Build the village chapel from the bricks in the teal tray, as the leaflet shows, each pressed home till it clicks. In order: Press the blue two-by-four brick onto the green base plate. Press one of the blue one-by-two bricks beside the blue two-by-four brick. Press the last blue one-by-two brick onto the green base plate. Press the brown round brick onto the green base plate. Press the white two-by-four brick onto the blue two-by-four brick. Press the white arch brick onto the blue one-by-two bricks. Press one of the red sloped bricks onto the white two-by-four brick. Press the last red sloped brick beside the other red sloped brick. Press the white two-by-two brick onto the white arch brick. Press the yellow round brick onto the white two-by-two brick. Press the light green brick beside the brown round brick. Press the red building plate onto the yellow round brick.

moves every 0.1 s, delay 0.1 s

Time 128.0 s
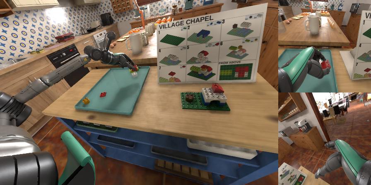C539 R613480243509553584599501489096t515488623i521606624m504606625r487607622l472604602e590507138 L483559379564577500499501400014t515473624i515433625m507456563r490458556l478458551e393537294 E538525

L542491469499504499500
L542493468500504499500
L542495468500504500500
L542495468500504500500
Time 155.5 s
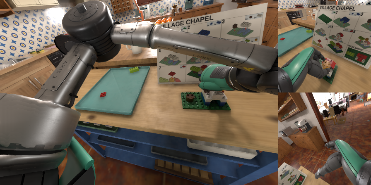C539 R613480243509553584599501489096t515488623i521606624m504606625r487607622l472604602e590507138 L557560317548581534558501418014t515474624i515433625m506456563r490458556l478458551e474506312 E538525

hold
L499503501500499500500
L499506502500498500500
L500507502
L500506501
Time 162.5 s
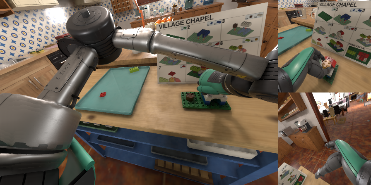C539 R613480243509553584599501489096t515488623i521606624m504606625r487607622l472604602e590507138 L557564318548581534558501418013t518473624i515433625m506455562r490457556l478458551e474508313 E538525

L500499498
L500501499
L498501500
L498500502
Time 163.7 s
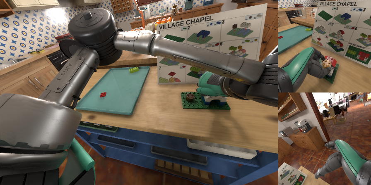C539 R613480243509553584599501489096t515488623i521606624m504606625r487607622l472604602e590507138 L557566318548580535558501418014t520473624i517433625m506455562r490457556l478458551e475509314 E538525

L500508501
hold
hold
hold
L501508502
L501509502
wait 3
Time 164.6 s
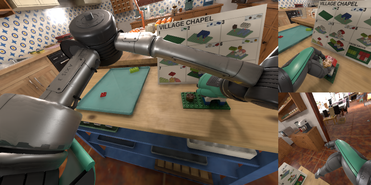C539 R613480243509553584599501489096t515488623i521606624m504606625r487607622l472604602e591507138 L557566318549580535558501418013t522473624i519433625m506455562r490457556l478458551e475509314 E538525

L501500502
L501493502
L501492502
L500494501500501500500
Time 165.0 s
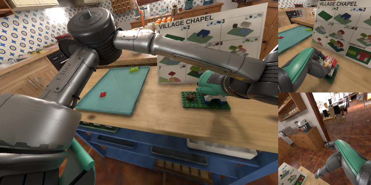C539 R613480243509553584599501489096t515488623i521606624m504606625r487607622l472604602e590507138 L557564318548581534558501418013t521472624i518432625m506455562r490457556l478458551e474509313 E538525

L499497499
L500500498
L499501499
L498501500
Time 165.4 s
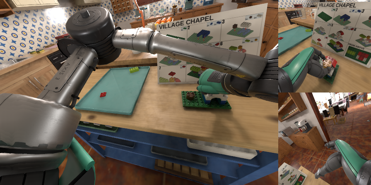C539 R613480243509553584599501489096t515488623i521606624m504606625r487607622l472604602e590507138 L557564318548581534557501418013t521472624i518432625m506455562r490457556l478458551e474508314 E538525

L498500502
L499500502
L501500501
L503501500t502474491i501527490
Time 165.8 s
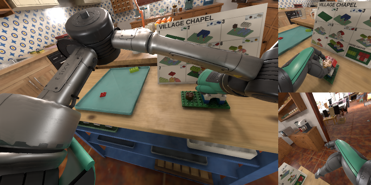C539 R613480243509553584599501489096t515488623i521606624m504606625r487607622l472604602e590507138 L556564319548581534557501418013t521472624i518432625m506455562r490457556l478458551e473508314 E538525

L502503499
L499505499
L498507499
L499508500t502472490i504525491
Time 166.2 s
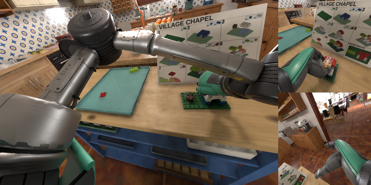C539 R613480243509553584599501489096t515488623i521606624m504606625r487607622l472604602e590507138 L557565318548581534557501418014t521473624i515433625m506455562r490457556l478458551e474509314 E538525

L499509500
hold
hold
hold
hold
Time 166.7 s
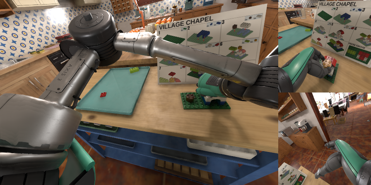C539 R613480243509553584599501489096t515488623i521606624m504606625r487607622l472604602e590507138 L557566318549580535557501418013t522473624i515434625m506455562r490457556l478458551e474509314 E538525

L500504500t499486496i502513497
L500501500t499500500i500501500
L500500501t500501500i500499500
Lt500501500i500499500
L500499500t500501500i500498500
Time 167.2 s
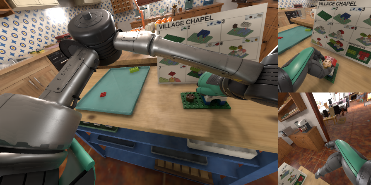C539 R613480243509553584599501489096t515488623i521606624m504606625r487607622l472604602e590507138 L557566318548581534557501418016t522475624i515432625m506455562r490457556l478458551e474509314 E538525

L500497500t500502500i500498500
L500488500t500503500i500497500
L500479500t493500500i501500500m500502512r500502510l501503508
L501482499t494491499i502509499m500502511r500502509
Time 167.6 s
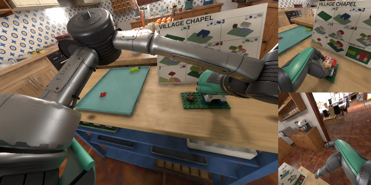C539 R613480243509553584599501489096t515488623i521606624m504606625r487607622l472604602e590507138 L557563318548581534557501418020t522477624i515429625m506455562r490457556l478458551e474508314 E538525

L502491499t495498500i500501500m500500509r500501508
Lt498494499i500505499m500499502r500500502
Lt499503501i499497501m500500501r500500501l500500501
Lt499500501i499500501
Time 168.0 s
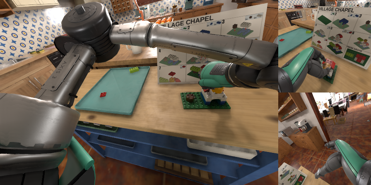C539 R613480243509553584599501489096t515488623i521606624m504606625r487607622l472604602e590507138 L557559318548581534557501418013t516473624i516433625m507456574r490459566l479461559e473506313 E538525

Lt500497500i500503500
L500500500t500494500i500506500
Lt500494500i500506500
Lt500495500i500505500
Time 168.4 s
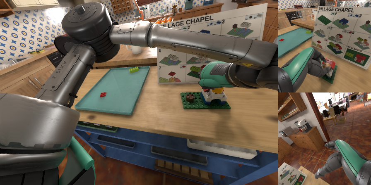C539 R613480243509553584599501489096t515488623i521606624m504606625r487607622l472604602e590507138 L557559318548581534557501418007t515469625i515437626m507457574r490459566l478461560e473506313 E538525

Lt500495500i501506500
Lt500497499i500504499
Lt501488496i502512496m500500498r500500498l501499498
L500501500t500498499i500503499m499500500r500501500l501500500
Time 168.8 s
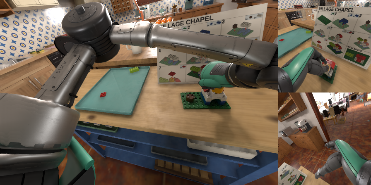C539 R613480243509553584599501489096t515488623i521606624m504606625r487607622l472604602e590507138 L557559318548581534557501418000t515463624i516444625m507457574r490459566l478461560e473506313 E538525

L500505500t501491497i502509497m500500499r500500499l500500499
L499509500t501490496i502510496m500500497r500500497l500500497e501501500
L499510500t502482493i503517492l501500497e502502500
L499511500t501483493m500500497r500500497l501499497e503503500
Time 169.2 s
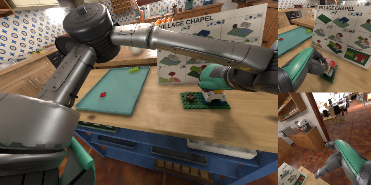C539 R613480243509553584599501489096t515488623i521606624m504606625r487607622l472604602e590507138 L557560318549581534557501418000t517458622i517448624m506457571r490460563l479461557e474507313 E538525

L500512501t501482492i503518491m500500497r500500497l501499498
L500513502t499485492i502517491m500500497l500500498
L500513503t498487493i502515492m500500497r500499497l500500498
Lt497489494i503514493m500500497l500500498
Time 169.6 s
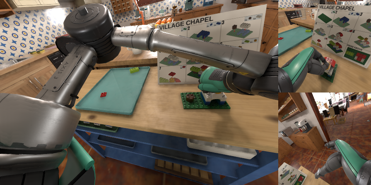C538 R613480243509553584599501489096t515488623i521606624m504606625r487607622l472604602e591507139 L558562318549580535557501418000t521456621i517448624m506457567r490460560l479460554e474507314 E538525

Lt498486493i502517491m500500497r500499497l500499498
Lt497485492i500518490
Lt497486492m500499498r500499498l500499499
L500508503t497485493l500499499
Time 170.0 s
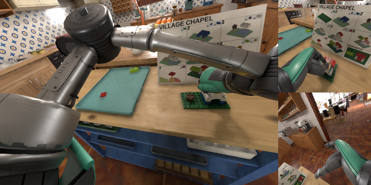C539 R613480243509553584599501489096t515488623i521606624m504606625r487607622l472604602e591507139 L557562318549580534557501418000t521456620i517448623m506457564r490459557l478459552e474507314 E538525

L500503503t497484493i504518491m500499499r500499499
L500497503r500499499
L500491503t498483493
L500489501t499482493i504519491
